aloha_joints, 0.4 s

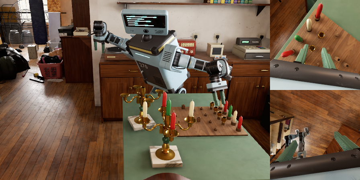R joints 157 84 -91 127 -63 115 -130, 319 -388 234, 0 0 -100, 0 -100 0, 110. L joints -42 49 92 119 64 -97 -121, 183 706 113, 10 43 -90, 98 -22 1, 39. Torso joints 366. Base. Camera 1362 1376 702, -58 -72 -38, -78 63 1
[-0.740, 0.859, 1.613, 2.077, 1.111, -1.685, -2.106, 0.36, 2.747, 1.457, -1.585, 2.222, -1.094, 2.014, -2.267, 1.00, 0.366, 0.000, 0.000, 0.000]

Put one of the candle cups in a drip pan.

[-0.732, 0.813, 1.511, 2.086, 1.045, -1.597, -2.089, 0.36, 2.746, 1.457, -1.585, 2.222, -1.095, 2.014, -2.267, 1.00, 0.366, 0.000, 0.000, 0.000]
